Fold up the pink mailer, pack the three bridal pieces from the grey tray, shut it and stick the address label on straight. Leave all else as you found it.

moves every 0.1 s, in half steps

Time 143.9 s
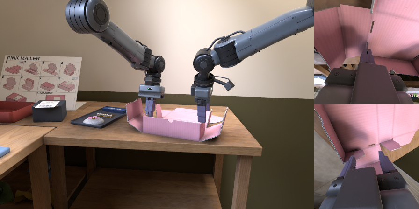C514 R546564468511595528535470589070e613471418 L495573486492597479593500463002e452481430

hold
L500500500
L500496502
L502476502
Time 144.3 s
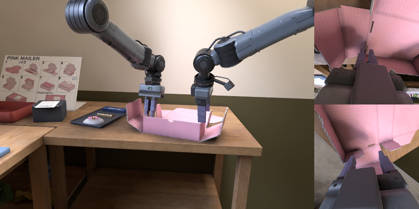C514 R547565468511595528535470589070e613471418 L495572486492598480593500463022e451481430

L503454507
R499512494 L508454528499500496500
L516464559497500493500
L526480581496500491500
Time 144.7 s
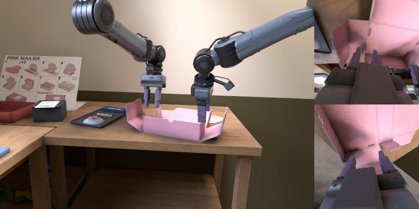C514 R547565468511595528535469588070e613471418 L498563496496598480593496463036e455482431

L530498592496500489500
L531506594496500489500
L530508592496500491500
L525510575
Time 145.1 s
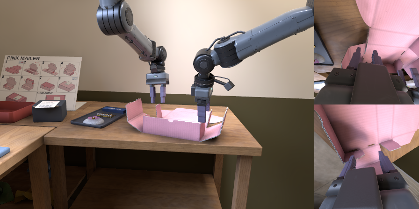C514 R547565468511595528535469588070e613471418 L505564516503597476592488463036e468481449

L518512551
L507508524
hold
hold
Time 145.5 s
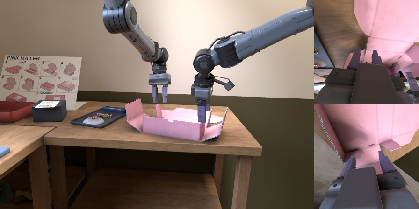C514 R547565468511595528535469589070e613471418 L507565522503597476592488463036e470479458

L498502498
hold
L498502498500500500486
L497512493498500498500
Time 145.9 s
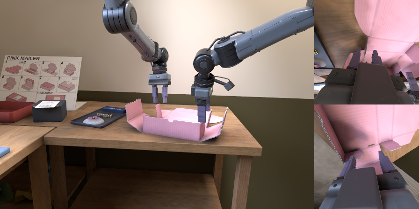C514 R547565468511595528535469588070e613471418 L507566522503597476592488463036e470479458

L498522491499500496500
L499524494499498496500
L497522493
L499512496498500498500
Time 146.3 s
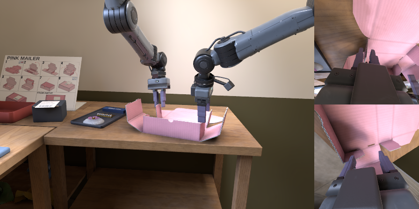C514 R547565468511595528535469588070e613471418 L507570520506597475592485464022e470479459

hold
hold
L498502498
hold
L496500497500500500496
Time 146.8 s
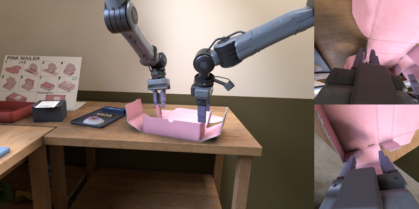C514 R547565468511595528535469588070e613471418 L507571520507597475592484464022e471479459

hold
L498502498
hold
L498500498500500500496
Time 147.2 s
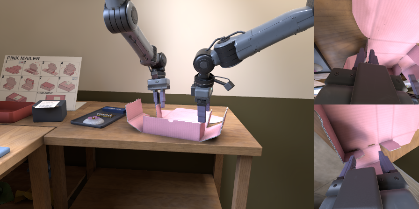C514 R547565468511595528535469588070e613471418 L507571520507597475592484464018e471479459

L498500498
L498502498500500500496
hold
L498500498500500500497
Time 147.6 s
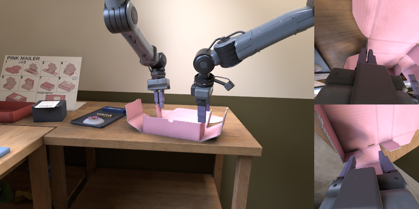C514 R547565468511595528535469588070e613471418 L507571520507597475592484464010e471479459

hold
L497500495500500502497
L493492484505502503500
L490486469511504504500
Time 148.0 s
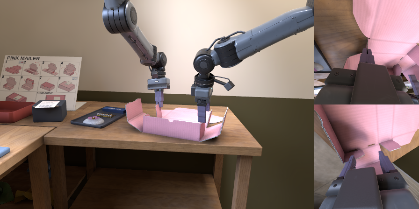C514 R547565468511595528535470589071e613471418 L506570520506597478592486463002e469479457

L490486461518504504500
R498512498 L492490460525502499500
R500512502 L494494460528502496506
L493496458526502493500
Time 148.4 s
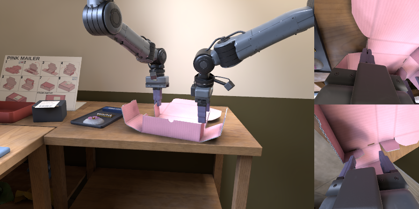C514 R546565468511596527534471589071e613471417 L504567514505600499593495462003e457482441

L497498456526502493500
L497502454526502493500
L499504457528500492506e423488467
L497508456527500489500
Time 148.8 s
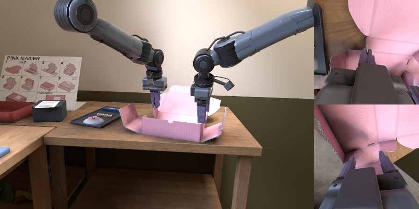C514 R546565468511596527535471589071e613472417 L502566507508597522593500464005e440480432

L495510458527502489506
L493518454522504490500
R505510503 L490532449511504494500
L487544446
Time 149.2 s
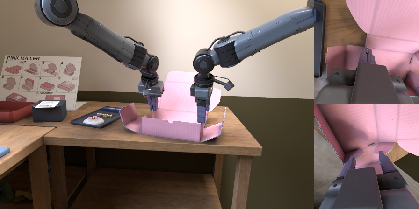C514 R546565468511596527535471589072e613472417 L499568500514591539594501465006e431477426

L491552453496504499506
R505512505502502498500 L493552466498504500500
R503514505496502501500 L496540481498504502506
R503518505487500505500 L500522498496502499506
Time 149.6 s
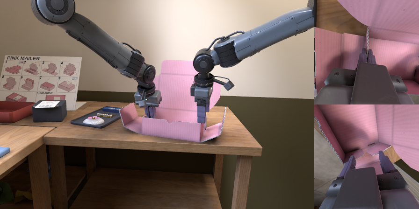C514 R546565468510596524535474590071e612473415 L497576492515591539593501463008e430477424

R503520505480500508500 L503510507498500500506
R504520503478502508500
R504518501480502508500
R502516498484502507500e468510497
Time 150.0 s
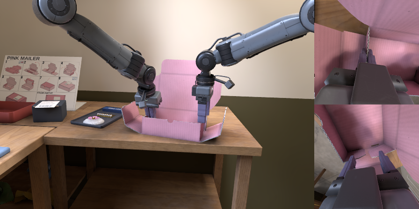C514 R546567468504600509536491593072e602478406 L498576492515591539593500463007e431477424

R502514498493502503500e488502508
hold
hold
L501500504500500500540
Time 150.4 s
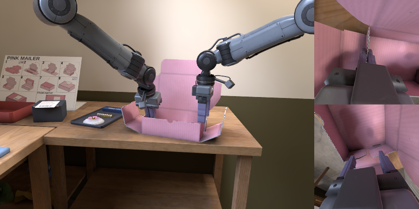C514 R546567468501600504537496593071e600478407 L498577492515591538593500463007e431477424

L501500504500500500540
L499498504500500500540
L500494502498500500540
L500476500496502497527
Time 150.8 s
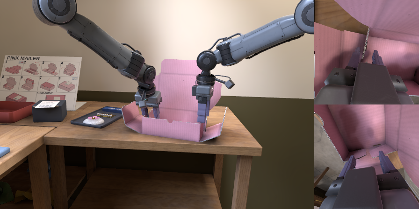C514 R546567468501600504537496593071e600478407 L498575492515592537593500463047e431477424

L500452500495502497500
L500428500493500496500
L498414500489500496500
L483420503483502494500
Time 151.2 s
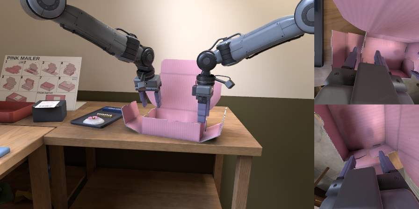C514 R546567468501600504537496593071e600478407 L498561492518593532593495463052e425474420

L463434509479502492500
L444464513479502492500
L432496512479502492500
L426512513477502491500e549520508
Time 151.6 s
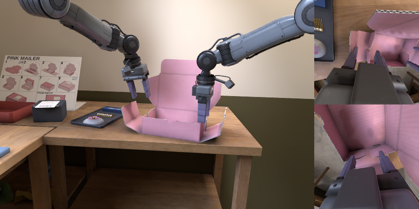C514 R546567468501600504537496593071e600478407 L485553494525596515591482463052e429473413

L419514514473502490500e540526541
L416516513471502490500e520526568
L414516512471502490500e474514593
L419520516472502488500e433496604
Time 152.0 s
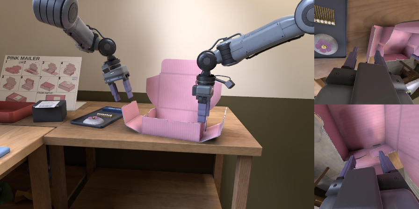C514 R546567468501600504537496593071e600478407 L469556497531595498589470466052e431477426

R504514503 L448538514475502482500e435486595
L484558509480500479500e458486581
L513568505486500479500e483492572
L523568507492500478500e505498564
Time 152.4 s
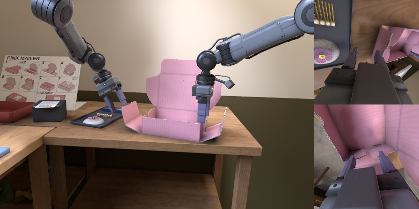C514 R546567468501600504537496593071e600478407 L463567499545588484583452471052e422475445

L522560505494500480500
L518546502495500487500
L510524502
hold
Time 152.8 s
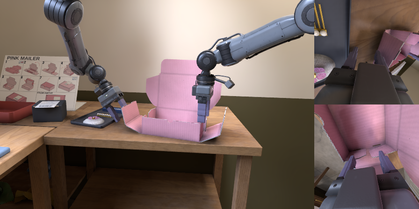C514 R546567468501600504537496593071e600478407 L467577499554582481577442473052e426475455

hold
hold
hold
R506514501498500500497 L502498500
R504514501 L517488495
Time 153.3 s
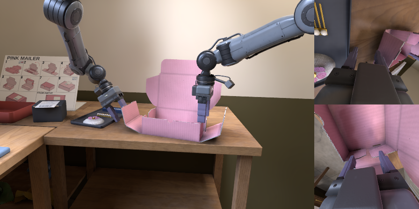C514 R546567468501600503537496593071e600478407 L467577499554582481578443473052e426475455

R502514502498498502500 L535476491
L541466488500500498500
R500514502496498501500 L542460486
L546464483
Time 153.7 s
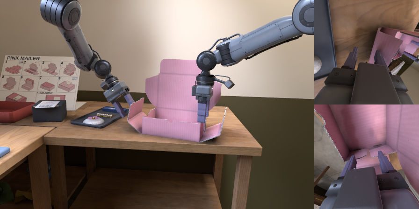C514 R546567468501600502536498593067e599479407 L476570497554582481577443473052e427477448

R500512502498498502500 L553474482
R500514502 L557484481
R498514502495498503500 L557490481
L555490481
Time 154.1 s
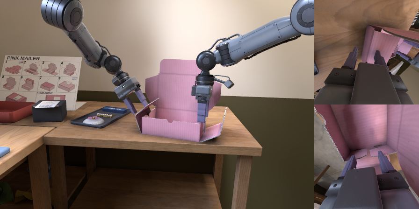C514 R545568468501600500534500594067e597479407 L488566492554582481577443473052e430478442

R497514504 L555492483
R500514502496498501500 L548498486
R500514502 L539502488502500502500
L522506492506500509500
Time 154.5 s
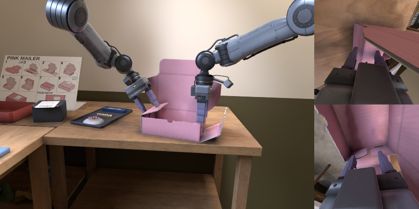C514 R545568467500600498534501594067e596479407 L498565489554582481578443473052e435479439

L509508498510498519500
L502508500515496526500e506500462
L502510500517496528500
L502510500519498528500
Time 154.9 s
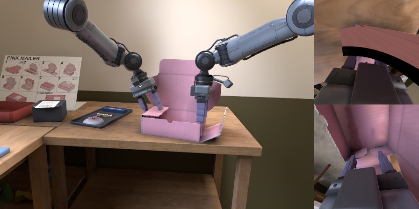C514 R545568468500600498534501594067e596479407 L500567488539592491587460470052e436479431

R502514502498500502500 L502510502520498529500
L502512502523496527500
L500514502523496525500
L500516502526498522500
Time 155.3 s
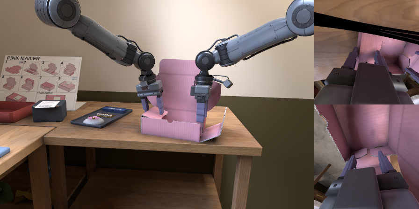C514 R545568467500600498534502594067e596479407 L501570488519598507593484467052e430478430

L500518502528498520500
L497518504530498512500
L497520505534500503500
L495522505535502497500
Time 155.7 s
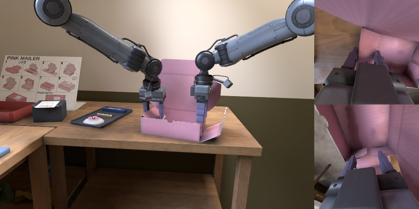C514 R544568468500600498534502594067e596479407 L500573489509595529594501467053e424476439

L493520505536502495500
L490514508534500493500
L490508510533500489500
L492504509529502488500
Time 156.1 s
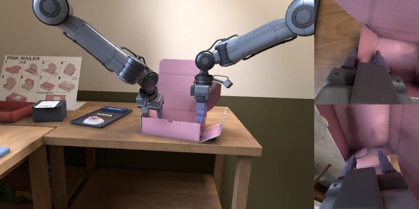C514 R544568468500600498533502594067e595480407 L499576489514586550594504467053e425476438

L492502509523502488500
L492500509514500493500
hold
hold
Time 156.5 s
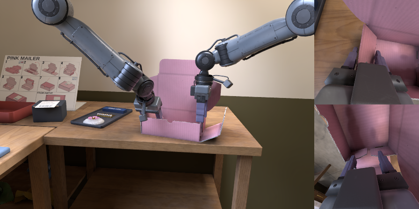C514 R544568468500600498533502594067e595480407 L499576490521577561594501467053e425476437

L492502509502500502460
L492502509502500502460
L490504510502500500460
L487506512
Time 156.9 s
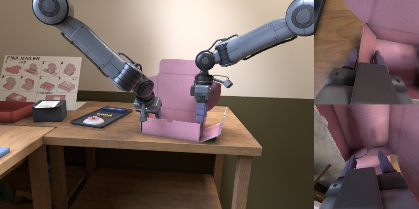C514 R544568468499600498533502594067e595480407 L499576490521577561594501466044e425476437

L485508513500500502460
L489508512502500500490
L500506508502500500490
L503506507502500502492
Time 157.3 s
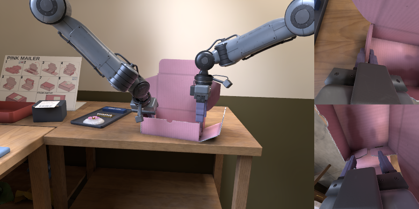C514 R544568468500600498534502594067e595479408 L496577491521577560594500466015e424476438

L503506505502500502493
L503506507502500502492
L505504505502500502493
L505504505502500502493
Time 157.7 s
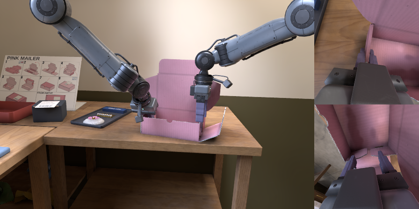C514 R544568468499600498534502594067e595480408 L496578491521577560594501466014e424476438

L505504505502500502493
hold
hold
hold
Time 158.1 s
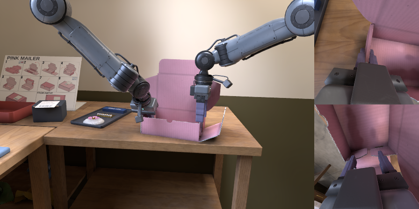C514 R544568468499600498534502594067e595480408 L496578491521577561594501466014e424476438

hold
L505504505502500500506
L505506505
L505512505e512504509
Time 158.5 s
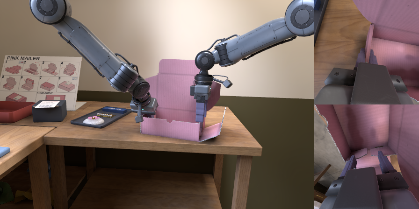C514 R544568468499600498534502594067e595479408 L496578491521577560594501466013e424476438

L503520507
L501526506502500502506
L499530506
L499528506
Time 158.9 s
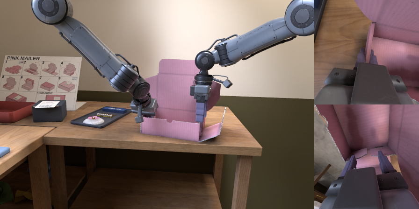C514 R544568468500600498533502594067e595479408 L495579491520578559594501467014e425476439

hold
L500520508
hold
hold
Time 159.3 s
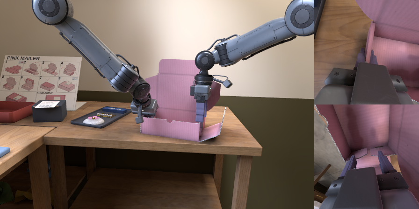C514 R544568468499600498533502594067e595479408 L495580491520579559594501467014e425476439

hold
Re517494526
Re527490545
Re529488549
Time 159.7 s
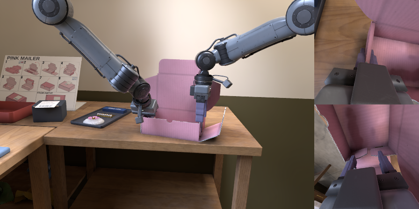C514 R544568468499600498534502594067e598478412 L495580491520579559594501467014e425476439

Re528486551
Re528482553
Re524480552
R505498497498506502485e520486533
